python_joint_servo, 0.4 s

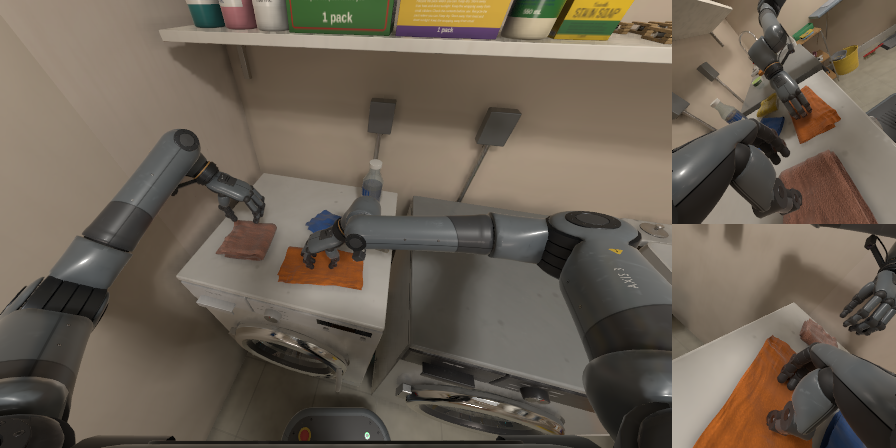R joints 67 47 -81 108 82 -39 -11, 501 42 867, 0 1 -100, 13 99 1, 40, tips 17 19 124, 26 75 125, 6 75 125, -15 75 121. L joints 41 49 -18 85 93 -95 -60, 593 261 967, -1 0 -100, -3 100 0, 46, tips 16 -15 124, 26 -78 125, 6 -78 125, -15 -78 120. Torso joints 660. Base. Head 0 46. Camera 131 0 1416, 70 0 -72, 0 -100 0
right.servo_j([1.175, 0.818, -1.421, 1.879, 1.426, -0.686, -0.192])
right.gripper.move(0.040)
right.move_thumb(0.017, 0.019, 0.124)
right.move_index(0.026, 0.075, 0.125)
right.move_middle(0.006, 0.075, 0.125)
right.move_ring(-0.015, 0.075, 0.121)
left.servo_j([0.708, 0.863, -0.310, 1.479, 1.615, -1.650, -1.050])
left.gripper.move(0.046)
left.move_thumb(0.016, -0.015, 0.124)
left.move_index(0.026, -0.078, 0.125)
left.move_middle(0.006, -0.078, 0.125)
left.move_ring(-0.015, -0.078, 0.120)
torso.move(0.660)
base.move(0.000, 0.000, 0.000)
head.move(-0.001, 0.801)

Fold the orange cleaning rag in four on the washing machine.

right.servo_j([1.173, 0.814, -1.423, 1.874, 1.423, -0.685, -0.193])
right.gripper.move(0.024)
right.move_thumb(0.018, 0.033, 0.122)
right.move_index(0.025, 0.068, 0.124)
right.move_middle(0.006, 0.070, 0.124)
right.move_ring(-0.014, 0.069, 0.121)
left.servo_j([0.709, 0.862, -0.311, 1.476, 1.615, -1.650, -1.051])
left.move_thumb(0.017, -0.015, 0.124)
left.move_ring(-0.015, -0.078, 0.121)
